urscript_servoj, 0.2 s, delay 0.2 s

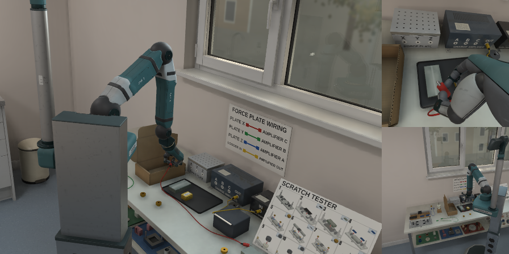R joints 36 49 133 -26 52, 404 -204 158, 27 39 -88, 20 -92 -34, 2, tips 19 34 107, 18 58 108, 7 45 63. Torso joints 872. Base. Camera -1268 -473 1012, 93 10 -36, 13 -99 6
servoj([0.6247, 0.8550, 2.3131, -0.4597, 0.9044])
rq_move(250)
set_thumb([0.019, 0.034, 0.107])
set_index([0.018, 0.058, 0.108])
set_middle([0.007, 0.045, 0.063])
set_torso([0.872])
set_base([0.000, 0.000, 0.0000])

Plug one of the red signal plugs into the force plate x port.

servoj([0.5991, 1.0940, 2.3472, -0.8675, 0.6893])
rq_move(255)
set_thumb([0.020, 0.043, 0.102])
set_index([0.020, 0.050, 0.103])
set_middle([0.007, 0.044, 0.063])
